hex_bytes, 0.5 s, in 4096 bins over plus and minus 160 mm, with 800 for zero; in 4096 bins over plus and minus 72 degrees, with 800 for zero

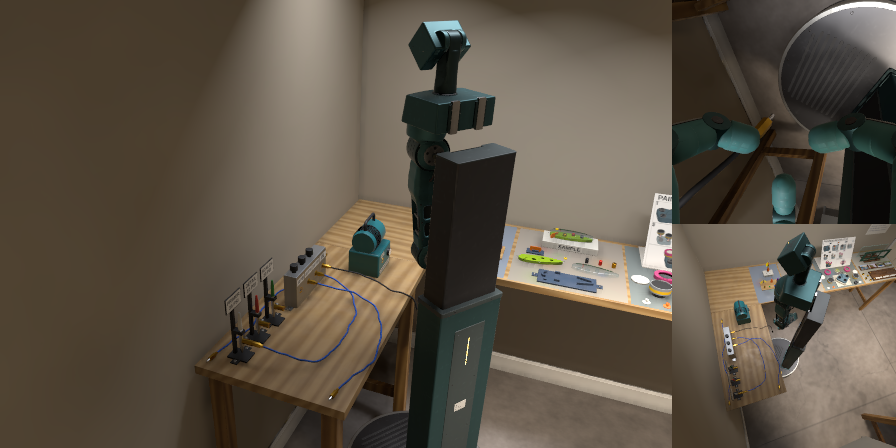R 390 1194 1665, -39 92 6, 34 20 -92, 40, tips 0 -28 136, 25 14 137, -24 14 136. Base. Camera 1930, 0 43 90, 100 -1 0

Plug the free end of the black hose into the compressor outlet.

7E48089A18057F5808BA8800800800800800800800800800800800800
